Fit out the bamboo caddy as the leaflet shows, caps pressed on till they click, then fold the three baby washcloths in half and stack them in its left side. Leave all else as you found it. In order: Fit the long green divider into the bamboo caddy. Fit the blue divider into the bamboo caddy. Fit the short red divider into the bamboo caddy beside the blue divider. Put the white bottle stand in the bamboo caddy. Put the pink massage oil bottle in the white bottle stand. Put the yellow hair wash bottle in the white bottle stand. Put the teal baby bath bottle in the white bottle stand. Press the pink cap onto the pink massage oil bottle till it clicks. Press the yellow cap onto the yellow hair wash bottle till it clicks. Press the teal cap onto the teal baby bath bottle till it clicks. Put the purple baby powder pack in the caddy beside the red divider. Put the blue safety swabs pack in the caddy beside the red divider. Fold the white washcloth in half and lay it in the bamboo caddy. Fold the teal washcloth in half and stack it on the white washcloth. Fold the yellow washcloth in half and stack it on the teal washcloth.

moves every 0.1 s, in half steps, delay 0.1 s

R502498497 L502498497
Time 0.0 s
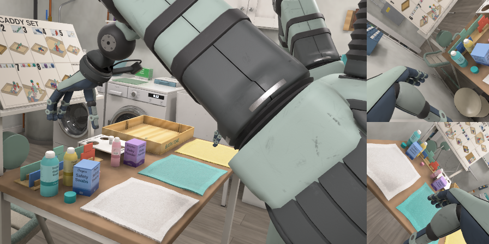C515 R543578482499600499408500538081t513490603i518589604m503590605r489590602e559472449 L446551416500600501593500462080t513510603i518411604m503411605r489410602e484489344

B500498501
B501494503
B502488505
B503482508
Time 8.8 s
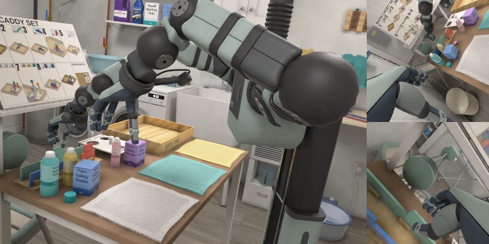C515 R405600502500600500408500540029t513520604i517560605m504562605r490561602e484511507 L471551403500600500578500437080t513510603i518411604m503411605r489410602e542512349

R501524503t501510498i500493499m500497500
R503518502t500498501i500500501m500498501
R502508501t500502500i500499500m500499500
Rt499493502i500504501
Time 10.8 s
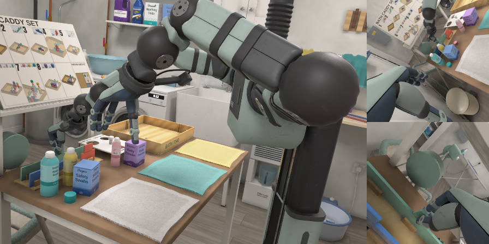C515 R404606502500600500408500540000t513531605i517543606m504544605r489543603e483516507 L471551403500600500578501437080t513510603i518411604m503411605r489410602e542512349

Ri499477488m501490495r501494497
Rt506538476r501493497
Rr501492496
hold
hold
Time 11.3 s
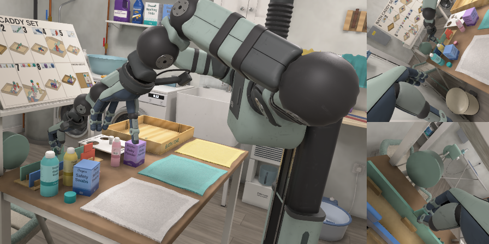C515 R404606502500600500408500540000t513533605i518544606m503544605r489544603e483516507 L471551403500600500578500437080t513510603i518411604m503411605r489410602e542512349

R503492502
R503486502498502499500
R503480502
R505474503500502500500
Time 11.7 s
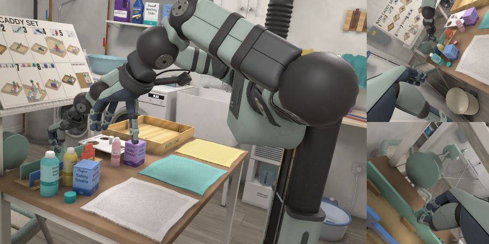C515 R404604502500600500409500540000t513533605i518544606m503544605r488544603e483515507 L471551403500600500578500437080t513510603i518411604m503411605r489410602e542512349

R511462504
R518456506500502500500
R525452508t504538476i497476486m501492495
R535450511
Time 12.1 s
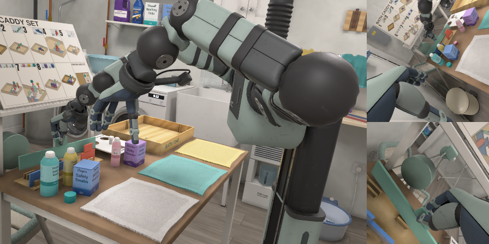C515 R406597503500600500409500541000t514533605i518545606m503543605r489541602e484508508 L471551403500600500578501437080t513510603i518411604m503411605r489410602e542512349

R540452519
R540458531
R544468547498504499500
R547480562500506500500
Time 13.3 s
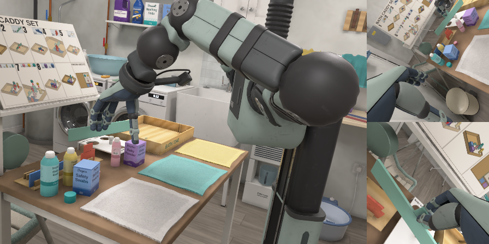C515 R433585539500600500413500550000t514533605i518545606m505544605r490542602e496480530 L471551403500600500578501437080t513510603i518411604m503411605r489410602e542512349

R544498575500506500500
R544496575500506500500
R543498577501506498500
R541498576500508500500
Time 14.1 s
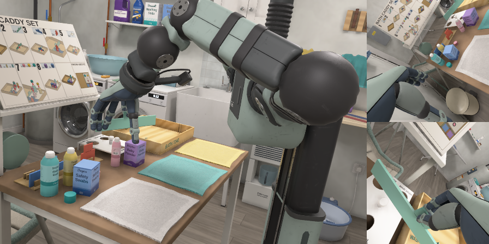C515 R450584569500600499422500563000t514533605i518545606m505544605r490542602e505475550 L471551403500600500578500437080t513510603i518411604m503411605r489410602e542512349

R520500540500532500500
R519500542500532500500
R521500543500532500500
R521498543502530501500
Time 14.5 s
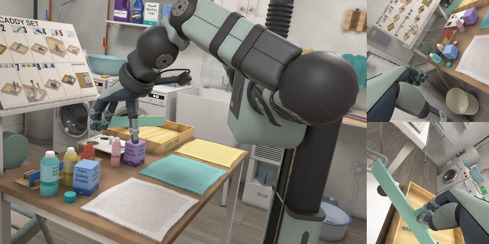C515 R454585578500600499439501580000t514533605i518545606m505544605r490542602e505476551 L471551403500600500578500437080t513510603i518411604m503411605r489410602e542512349

R520498540502530501500
R520500540500532500500
R519502542500532500500
R519502542500530500500
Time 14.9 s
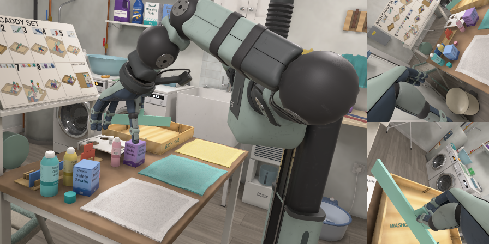C515 R458585587500600500460500592000t514533605i518545606m505544605r490542602e504477552 L471551403500600500578500437080t513510603i518411604m503411605r489410602e542512349

R519500542500530500500
R519500542500532500500
R521500543500532500500
R521500543500530500500
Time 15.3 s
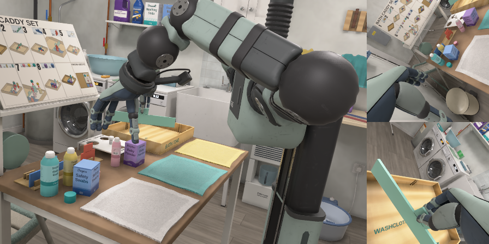C515 R462585596500600500483500599000t514533605i518545606m505544605r490542602e503480554 L471551403500600500578500437080t513510603i518411604m503411605r489410602e542512349

R520500540500530500500t501537477i497475486r501494496
R519500539500532500500
R518502541500532500500
R518502541502530501500
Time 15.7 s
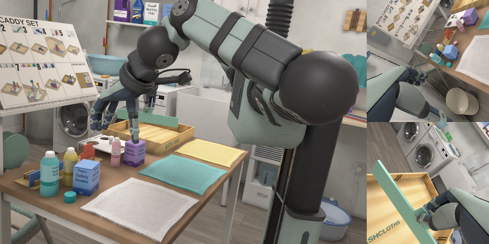C515 R466586605500600499507501600000t514533605i518545606m505544605r490541602e502483557 L471551403500600500578500437080t513510603i518411604m503411605r489410602e542512349

R518506543502530501500
R517510545500530500500
R514512543500526500500
R512512539500524500500
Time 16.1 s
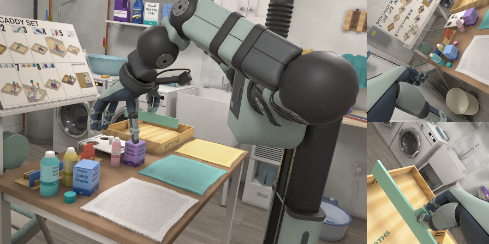C515 R469588614500600500529500596000t514533605i518545606m505544605r490541601e500488561 L471551403500600500578500437080t513510603i518411604m503411605r489410602e542512349

R511510532500520500500
R510506522500514500500
R507502511500508500500
hold
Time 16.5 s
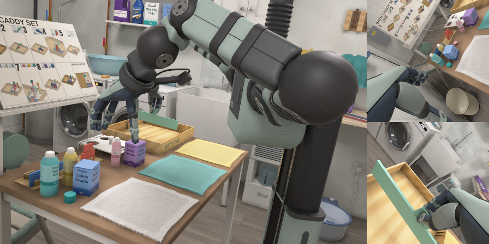C515 R471590620500600500541500591000t514533605i518545606m505544605r490541601e499493564 L471551403500600500578500437080t513510603i518411604m503411605r489410602e542512349

hold
hold
Rt500537477i497474486m499493497r501495498
hold
R501498498
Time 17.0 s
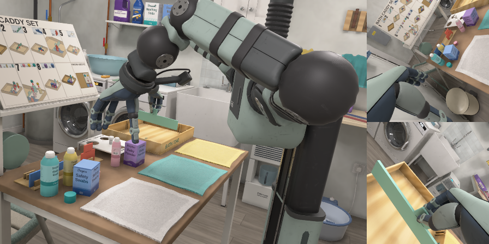C515 R471590621500600500542500591000t513533605i518545606m504544605r490542602e498494564 L471551403500600500578500437080t513510603i518411604m503411605r489410602e542512349

R499498497
hold
hold
hold
R503502499500498500500
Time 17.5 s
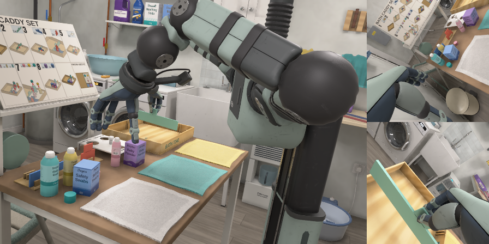C515 R471590620500600500542500591000t513533605i518545606m503544605r490542602e498494564 L471551403500600500578500437080t513510603i518411604m503411605r489410602e542512349

R504504498502496501500
R505504496502492501500
R505504496502490501500
R505506496503490499500
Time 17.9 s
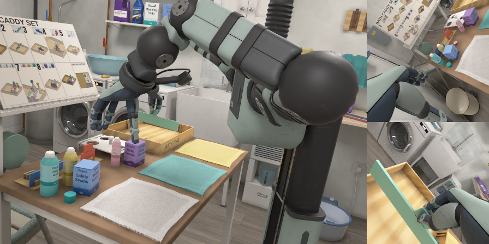C515 R471591620500600501538499593000t513533605i518545606m503544605r490542602e498494564 L471551403500600500578500437080t513510603i518411604m503411605r489410602e542512349

R504508498503490499500
R504508498503490499500
R504506498503492499500
R503504495500494500500
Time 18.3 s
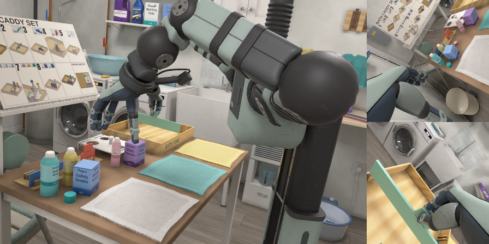C515 R472593619500600503531497595000t513533605i518545606m503544605r490542602e498494564 L471551403500600500578500437080t513510603i518411604m503411605r489410602e542512349

R504504498500494500500
hold
hold
R501498498
hold
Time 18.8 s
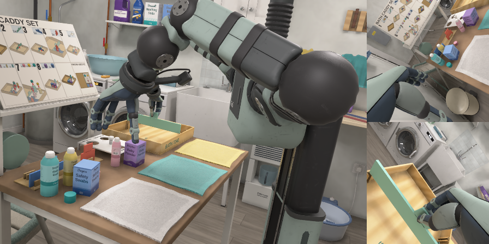C515 R472594619500600503528497596000t513533605i518545606m503544605r490542602e498494564 L471551403500600500578500437080t513510603i518411604m503411605r489410602e542512349

hold
R503500499
R503502499
R502506501501500498500
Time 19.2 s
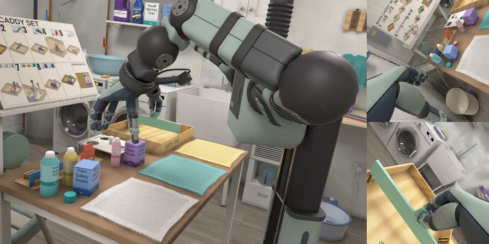C515 R472594619500600503528497596000t513533605i518545606m503544605r490542602e498494564 L471551403500600500578500437080t513510603i518411604m503411605r489410602e542512349

R500508500
R501508498
R503508499502502501500
R503510499
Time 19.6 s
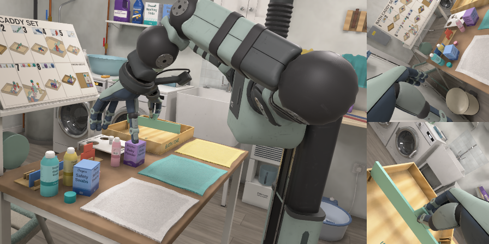C515 R471596619501600504528496596000t513533605i518545606m503544605r490542602e497495564 L471551403500600500578500437080t513510603i518411604m503411605r489410602e542512349

R504510498500500500500
R505512499
R505512499
R503496499
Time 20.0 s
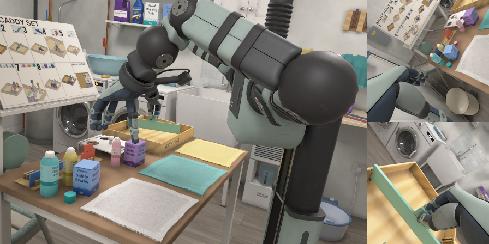C515 R471598619501600504528496596000t513533605i518545606m503544605r490542602e496497564 L471551403500600500578500437080t513510603i518411604m503411605r489410602e542512349

R506490497i497473485m501493496
R506494497
hold
hold
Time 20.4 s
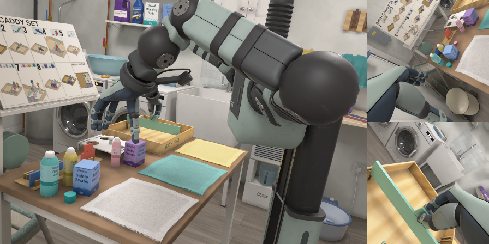C515 R471597619501600504528496596000t513533605i518545606m504544605r490542602e496497564 L471551403500600500578501437080t513510603i518411604m503411605r489410602e542512349

hold
hold
R504500500
R504500500499500502500
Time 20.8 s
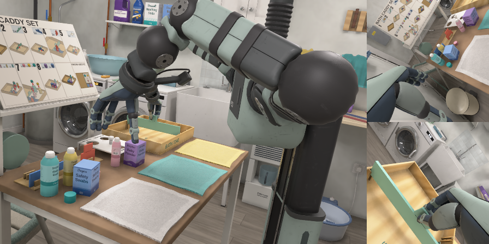C515 R471598619501600504528496596000t513533605i518545606m504544605r490542602e496497564 L471551403500600500578500437080t513510603i518411604m503411605r489410602e542512349

R504502500
R503504502499500502500
R502508501499500502500
R502508501
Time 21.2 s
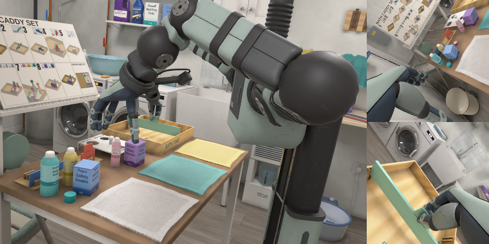C515 R472599619500600503528497596000t513533605i518545606m504544605r490542602e497497565 L471551403500600500578500437080t513510603i518411604m503411605r489410602e542512349

R503508499
R503506499
R500506500
R500508500
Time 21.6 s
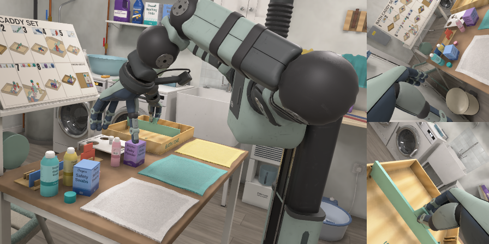C515 R472601619500600503528497596000t513533605i518545606m504544605r490542602e496498565 L471551403500600500578500437080t513510603i518411604m503411605r489410602e542512349

R503508499
R503506499
R503508499
R503508499
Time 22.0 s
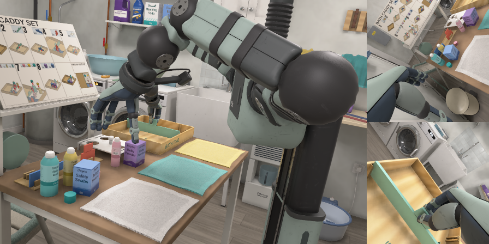C515 R472603619500600503528497596000t513533605i518545606m504544605r490542602e496500565 L471551403500600500578500437080t513510603i518411604m503411605r489410602e542512349

R503508499
R503506499
R503506499
R502508501
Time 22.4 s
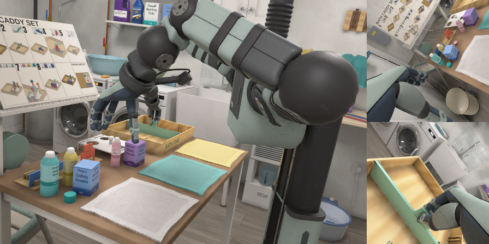C515 R472605619500600503528497596000t513533605i518545606m504544605r490542602e495502565 L471551403500600500578500437080t513510603i518411604m503411605r489410602e542512349

R502508501
R503506499
R501506498
hold
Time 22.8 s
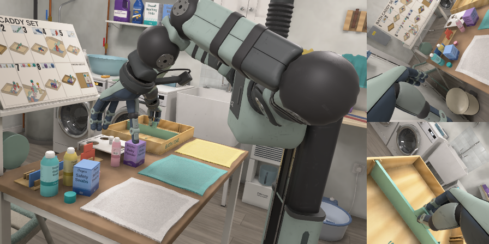C515 R472606619499600504528497596000t513533605i518545606m504544605r490542602e495503565 L471551403500600500578501437080t513510603i518411604m503411605r489410602e542512349

R502508501
hold
R502500501t500536478i498473484m500494497r501493496
hold
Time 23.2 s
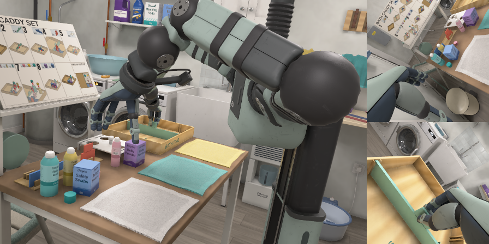C515 R472606619499600504528497596000t513533605i518545606m504544605r490542602e495503565 L471551403500600500578501437080t513510603i518411604m503411605r489410602e542512349

hold
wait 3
Rt500529486i499479490m501495498r501496498
Rt499510496i500493497m500498499r500498499
Rt500499500i500501500m500501500r500501500
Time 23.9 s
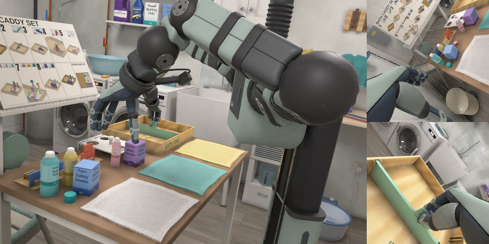C515 R472606619499600503528497596000t513533605i517545606m504544605r490542602e495503565 L471551403500600500578500437080t513510603i518411604m503411605r489410602e542512349

hold
Ri500501500m500501500r500501500
Rt499500500m500501500r500501500
Rt499498500i500503500m500503500r500503500
Rt500494499i499508499m500507500r500508500
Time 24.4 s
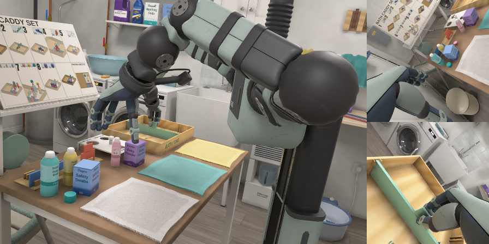C515 R472606619500600503528497596004t513530605i517547606m503546605r490544602e495503565 L471551403500600500578500437080t513510603i518411604m503411605r489410602e542512349

Rt500491499i500510499m500509500
Rm500508500r500508500
Rt500496500i501504500r500507500
hold
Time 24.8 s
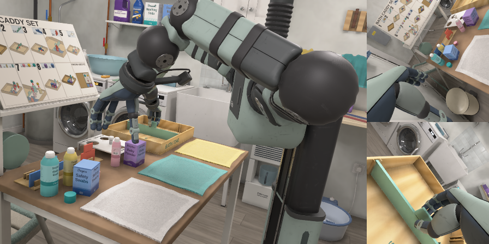C515 R472606619500600503528497596021t513522604i517557605m503555605r490553602e495503565 L471551403500600500578500437080t513510603i518411604m503411605r489410602e542512349

hold
Ri500499500
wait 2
R503490499
R503480499
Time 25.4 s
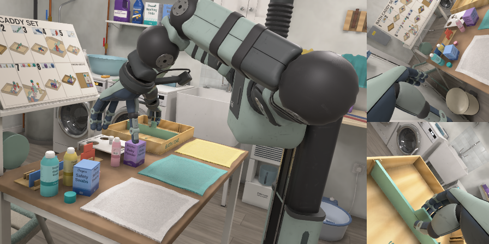C515 R472606619500600503528497596022t513522604i518556605m503556605r490557602e495503565 L471551403500600500578500437080t513510603i518411604m503411605r489410602e542512349

R503470499
R501462498
R500458493
R495458485500498500500
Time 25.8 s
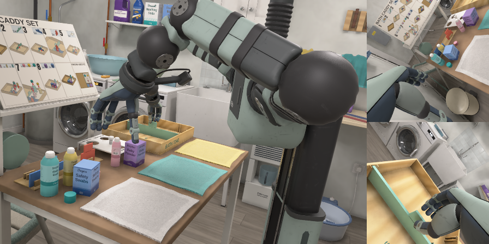C515 R472600619500600503528497596022t513522604i518556605m503556605r490557602e496498565 L471551403500600500578500437080t513510603i518411604m503411605r489410602e542512349

R487466467500486500500
R478478450500474500500
R471488439500470500500
R470494433498470499500
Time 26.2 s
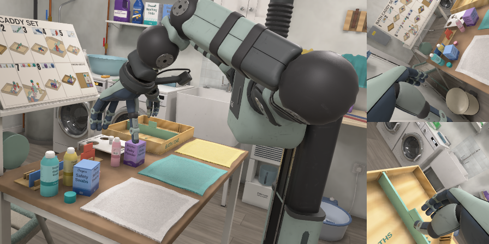C515 R468593612499600503519497598022t513522604i518556605m503556605r490557602e498491561 L471551403500600500578500437080t513510603i518411604m503411605r489410602e542512349

R471496432498470499500
R471496432500470500500
R471496432500470500500
R470496433498470499500
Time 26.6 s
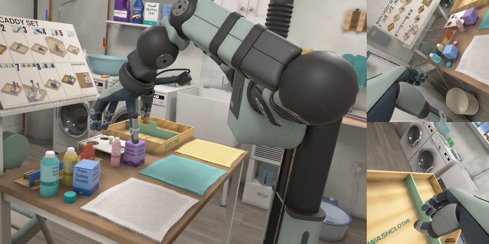C515 R461592597499600503496497600022t513522604i518556605m503556605r490557602e497487554 L471551403500600500578500437080t513510603i518411604m503411605r489410602e542512349

R468496432498468499500
R469496431498468499500
R473496433498470499500
R470496433499470502500
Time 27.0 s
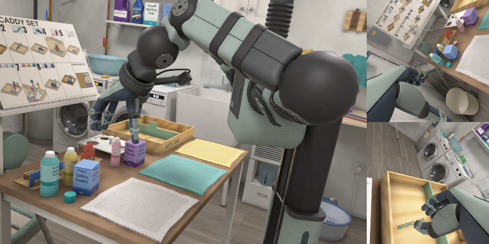C515 R454591582499600502472498596022t513522604i518556605m503556605r490557602e495485546 L471551403500600500578500437080t513510603i518411604m503411605r489410602e542512349

R470498433499470502500
R470496433498470499500
R471496432498468499500
R470496433498468499500
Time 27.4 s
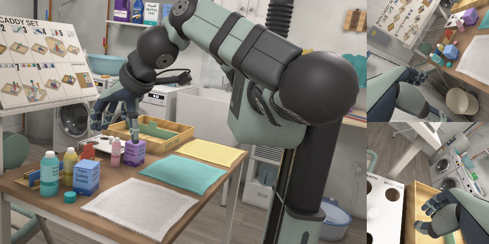C515 R447591567499600501451499587022t513522604i518556605m503556605r490557602e495483539 L471551403500600500578500437080t513510603i518411604m503411605r489410602e542512349

R470496433500470500500
R470498433500470500500
R470498433498470499500
R471498432498470499500
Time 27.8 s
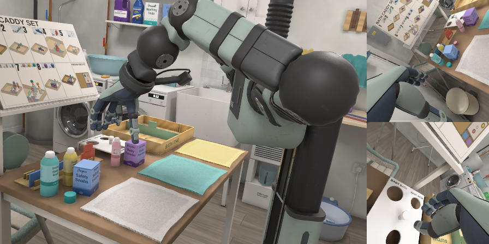C515 R440590552499600501432499573022t513522604i518556605m503556605r490557602e494483533 L471551403500600500578500437080t513510603i518411604m503411605r489410602e542512349

R470498429500474500500
R467498427500480500500
R468498425498484499500
R467498422497486501500
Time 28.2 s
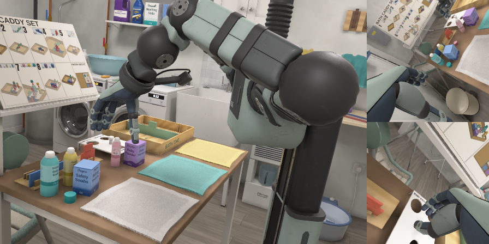C515 R433590536500600500419500559022t513522604i518556605m503556605r490557602e493484526 L471551403500600500578500437080t513510603i518411604m503411605r489410602e542512349

R467500422499486502500
R467500422500486500500
R467500422500486500500
R467500422499486502500
